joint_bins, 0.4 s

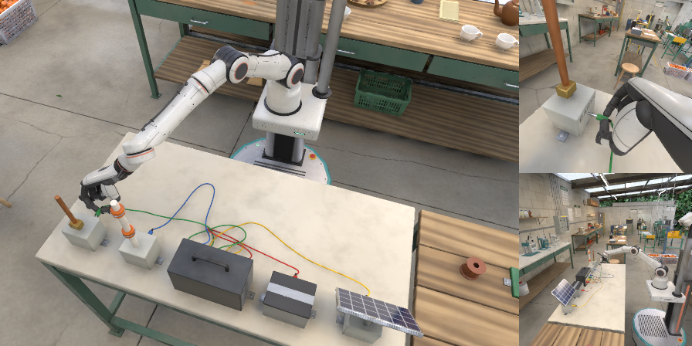R joints 28 53 58 -51 44 86, 809 -468 896, 43 -1 -90, -2 -100 0, 0, tips 25 50 154, 26 80 157, 9 64 89, -14 61 79, -31 60 72. Torso joints 459. Base. Camera 1320 202 1985, -60 -14 -79, -26 97 3

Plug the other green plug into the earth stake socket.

127 132 121 128 132 126 0 128 129 127 128 127 127 128 128 128 128 128 128 128 128 128 128 128 128 128
